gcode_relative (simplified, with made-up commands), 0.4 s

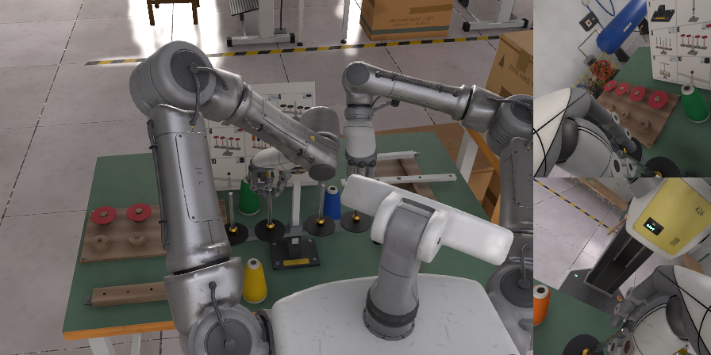R 556 -116 224, 0 0 -100, -98 18 0, 11, tips 16 37 134, 26 64 135, 7 64 135, -11 44 71. L 555 96 224, 0 0 -100, -47 -88 0, 7, tips 17 -39 135, 26 -61 136, 7 -64 136, -11 -43 71. Base. Camera -358 210 1028, 76 -9 -64, -12 -99 -1

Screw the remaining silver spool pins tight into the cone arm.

T1 G91 G1 X-0.3 Y0.1 Z-0.2 A-0.1 B0.1 C-3.0 S0.3
T1 M100 (thumb) 0.9 4.7 0.0
T1 M100 (index) 0.1 -6.3 0.2
T1 M100 (middle) 0.0 0.0 0.3
T2 G91 G1 X-0.4 Y-0.2 Z-0.3 A0.1 B0.1 C-3.0 S0.0
T2 M100 (thumb) 0.0 -4.6 -1.5
T2 M100 (index) -0.7 4.2 -1.5
T2 M100 (middle) 0.1 3.1 -0.9
